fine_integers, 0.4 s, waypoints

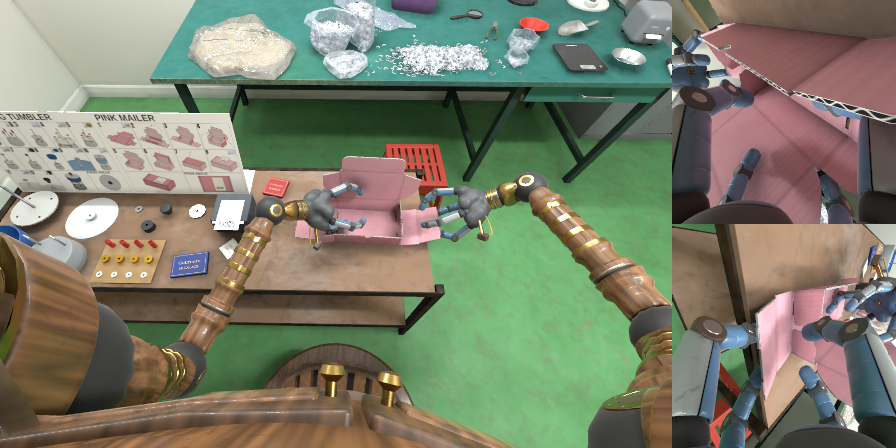R 641 -220 60, -7 76 -64, 67 51 54, 70, tips 0 -45 179, 44 0 178, 0 45 179, -45 -1 179. L 643 36 68, 47 -75 -47, -41 29 -86, 104, tips 0 61 178, 63 0 178, 0 -63 179, -63 0 179. Base. Camera 101 8 857, 52 8 -85, 14 -99 0
64085,-22019,6014,-8793,-24061,-10830,6972,0,-4472,17874,4437,-37,17841,-16,4459,17890,-4463,-67,17856,64339,3627,6818,-9435,23689,-14990,10445,0,6071,17810,6312,-3,17844,14,-6334,17875,-6344,10,17877,0,0,0

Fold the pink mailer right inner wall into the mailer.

63661,-18609,11299,-8166,-21870,-13393,6888,0,-4371,17820,4475,-38,17853,-16,4452,17840,-4452,-33,17856,64299,3630,5764,-9424,23652,-15070,13298,0,8951,17854,6340,-2,17848,14,-6366,17879,-6017,182,17794,5,11,0
